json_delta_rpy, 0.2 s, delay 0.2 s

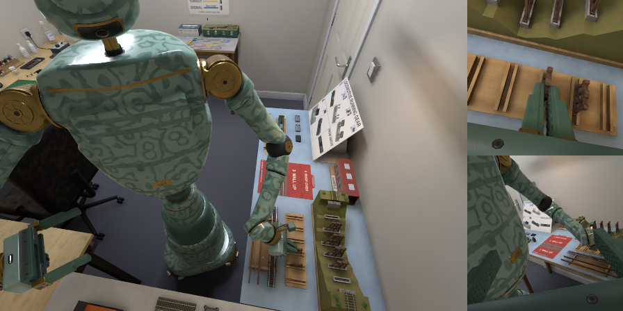R 322 -155 1258, -32 95 -7, 95 31 -5, 110. L 373 408 857, 28 64 -72, 92 -40 0, 5. Base. Camera 580 146 1726, -63 14 -76, 25 97 -3

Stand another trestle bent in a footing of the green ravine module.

{"left": {"position": {"x": -1.0, "y": 2.7, "z": 24.0}, "grip": 0.00}}
